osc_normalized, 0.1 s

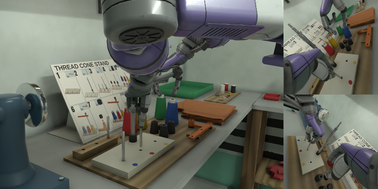R 457 -22 183, 0 0 -100, 77 64 0, 35, tips 15 22 124, 23 72 125, 6 72 125, -10 40 66. L 452 140 119, 0 0 -100, -77 64 0, 0, tips 15 -36 124, 16 -55 126, 7 -45 67, -10 -41 59. Base. Camera 41 734 360, 55 -81 -21, -82 -57 1

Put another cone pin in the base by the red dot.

[0.000, 0.000, 0.000, 0.000, 0.000, 0.000, 0.28, 0.000, 0.000, 0.000, 0.000, 0.000, 0.000, 0.000, 0.000, 0.000, 0.000, 0.000, 0.000, 0.000, 0.000, 0.000, 0.000, 0.000, 0.000, 1.00, 0.000, 0.000, 0.000, 0.000, 0.000, 0.000, 0.000, 0.000, 0.000, 0.000, 0.000, 0.000, 0.000, 0.000, 0.000]
